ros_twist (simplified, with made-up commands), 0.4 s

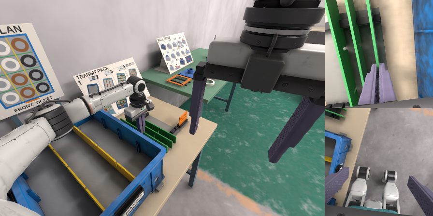R 371 15 1088, 0 0 -100, 0 -100 0, 128. L 563 377 772, 0 0 -100, -98 18 0, 4. Base. Camera 148 41 1292, 72 38 -58, 47 -89 0

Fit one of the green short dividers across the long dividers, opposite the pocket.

right_twist: {linear: {x: 0.000, y: 0.000, z: 0.000}, angular: {x: 0.00, y: 0.00, z: 0.00}}
right_gripper: {position: 0.128}
left_twist: {linear: {x: -0.009, y: 0.007, z: 0.121}, angular: {x: 0.00, y: 0.00, z: 0.07}}
left_gripper: {position: 0.000}
cmd_vel: {linear: {x: 0.000, y: 0.000}, angular: {z: 0.000}}
